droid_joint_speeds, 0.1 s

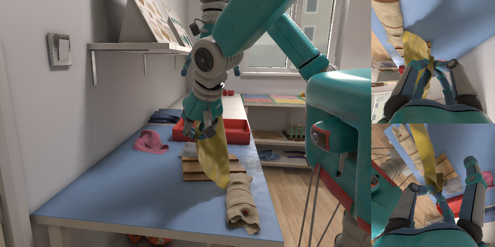R joints 144 45 -106 84 141 -88 130, 429 -82 333, 0 1 -100, 30 -95 -1, 0, tips 0 -5 119, 75 0 122, 0 8 121, -76 0 122. L joints 146 53 -133 115 -24 23 94, 457 71 202, 22 -52 -83, 57 75 -32, 1, tips 0 7 120, 6 0 120, 0 -7 120, -8 0 121. Torso joints 297. Base. Camera 405 646 371, 12 -96 -24, -99 -13 0

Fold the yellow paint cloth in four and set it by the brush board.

[-0.04, 0.09, -0.03, 0.14, -0.05, 0.08, -0.01, 1.00, 0.000, 0.000, 0.000, 0.000, 0.000, 0.000, 0.000, 0.000, 0.000, 0.000, 0.000, 0.000, 0.00, -0.01, 0.26, -0.31, -0.44, 0.80, 0.32, 1.00, 0.000, 0.000, 0.000, 0.000, 0.000, 0.000, 0.000, 0.000, 0.000, 0.000, 0.000, 0.000, 0.003, 0.000, 0.000, 0.00]
